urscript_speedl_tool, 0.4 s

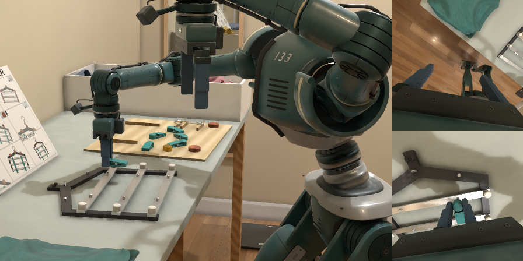R -225 499 1621, 0 100 0, 9 0 100, 23. L 0 210 1069, 0 100 0, -20 0 98, 110. Base. Camera 556, 0 25 97, 100 -2 0

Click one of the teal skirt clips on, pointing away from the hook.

speedl(in_tool([0.001, 0.001, 0.053, 0.00, 0.00, 0.00]), a=5) # right
rq_move(223) # right
speedl(in_tool([0.000, 0.000, 0.000, 0.00, 0.00, 0.00]), a=5) # left
rq_move(0) # left
set_base([0.000, 0.000, 0.000])
